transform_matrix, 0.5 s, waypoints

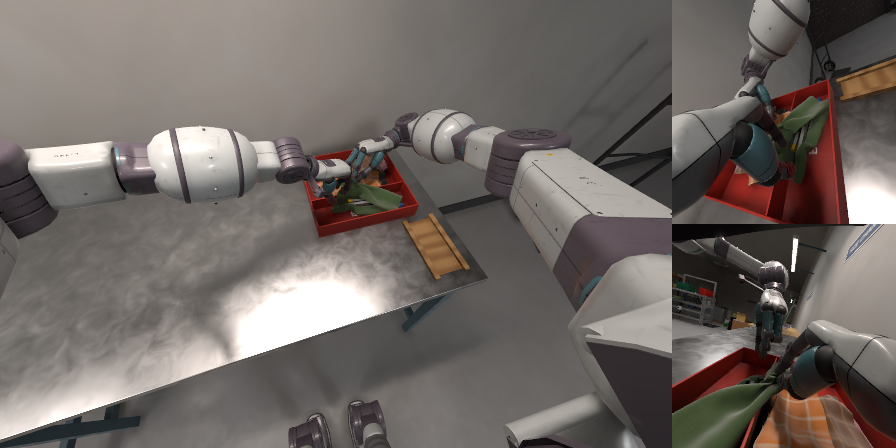R 741 -240 87, -35 53 -77, 5 83 55, 0, tips 22 53 151, 33 68 154, 5 68 154. L 668 -157 101, 6 -12 -99, -48 87 -13, 15, tips 21 -33 153, 23 -83 155, 9 -54 93. Base. Head -14 54. Camera 164 -18 672, 56 -14 -81, -25 -97 0
right matrix: -0.935 0.050 -0.352 0.741 -0.157 0.831 0.534 -0.240 0.319 0.554 -0.769 0.087; gripper: 0.000; thumb: 0.022 0.053 0.151; index: 0.033 0.068 0.154; middle: 0.005 0.068 0.154
left matrix: -0.874 -0.482 0.057 0.668 -0.486 0.866 -0.119 -0.157 0.008 -0.131 -0.991 0.101; gripper: 0.015; thumb: 0.021 -0.033 0.153; index: 0.023 -0.083 0.155; middle: 0.009 -0.054 0.093
base: 0.000 0.000 0.000
head: -0.250 0.951

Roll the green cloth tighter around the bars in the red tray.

right matrix: -0.935 0.050 -0.352 0.741 -0.156 0.831 0.534 -0.240 0.319 0.554 -0.769 0.087; thumb: 0.025 0.078 0.140; index: 0.029 0.049 0.145; middle: 0.006 0.059 0.149
left matrix: -0.864 -0.499 0.063 0.667 -0.503 0.855 -0.129 -0.172 0.011 -0.143 -0.990 0.101; gripper: 0.022; thumb: 0.021 -0.028 0.153; index: 0.022 -0.088 0.155
head: -0.248 0.951
